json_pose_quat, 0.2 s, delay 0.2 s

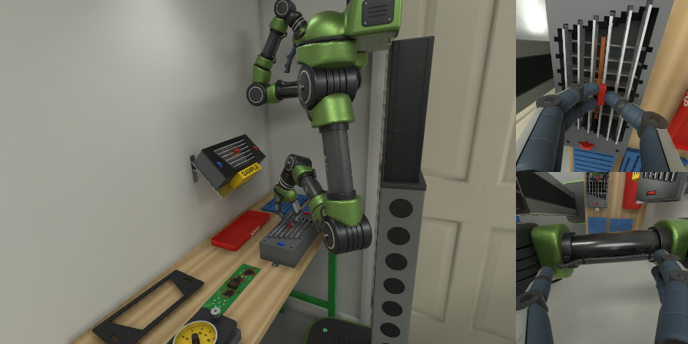R 253 -229 1514, 0 0 -100, 100 0 0, 126, tips 0 -75 146, 12 74 147, -12 74 147. L 257 35 946, -12 1 -99, 99 -11 -12, 7, tips 0 12 145, 12 -12 146, -12 -13 147. Base. Camera -54 969 1471, 40 -86 -31, -92 -40 -7
{"right": {"position": [0.253, -0.229, 1.514], "rotation": [0.001, -0.707, -0.707, 0.001], "gripper": 0.126, "thumb": [0.000, -0.075, 0.146], "index": [0.012, 0.074, 0.147], "middle": [-0.012, 0.074, 0.147]}, "left": {"position": [0.257, 0.035, 0.946], "rotation": [0.044, -0.743, -0.666, 0.040], "gripper": 0.007, "thumb": [0.000, 0.012, 0.145], "index": [0.012, -0.012, 0.146], "middle": [-0.012, -0.013, 0.147]}, "base": [0.000, 0.000, 0.000]}

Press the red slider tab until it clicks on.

{"left": {"rotation": [0.044, -0.743, -0.666, 0.041], "gripper": 0.015, "thumb": [0.000, 0.016, 0.145], "index": [0.012, -0.016, 0.146], "middle": [-0.012, -0.015, 0.146]}}
